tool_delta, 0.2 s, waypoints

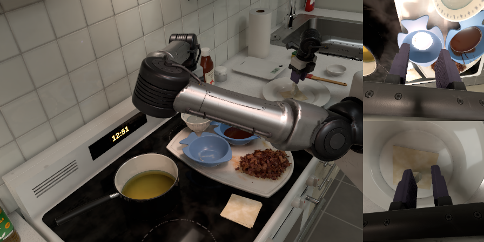R 418 686 1201, -11 98 18, 85 0 53, 25. L -31 549 897, 0 100 0, 90 0 43, 40. Base. Camera 1677, -6 58 81, 100 10 0

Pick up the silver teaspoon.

R501469500501500496500 L499500500500500500500 B507490485
